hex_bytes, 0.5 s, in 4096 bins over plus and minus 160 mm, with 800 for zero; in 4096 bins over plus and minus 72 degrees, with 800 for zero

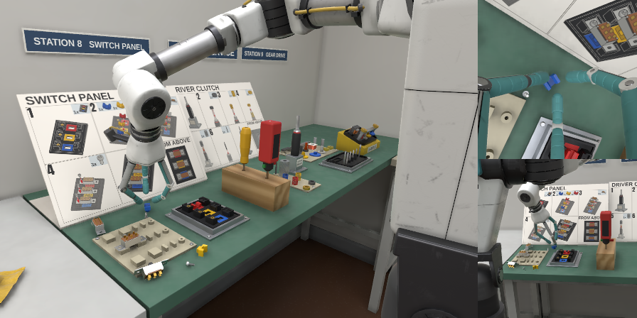R -216 336 733, -15 89 43, 67 -22 70, 25, tips 0 -19 199, 17 9 199, -17 10 200. Camera 377, 1 30 95, 100 -4 0

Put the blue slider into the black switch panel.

7AA7D48C6800800800DB7800800800800800800800800800
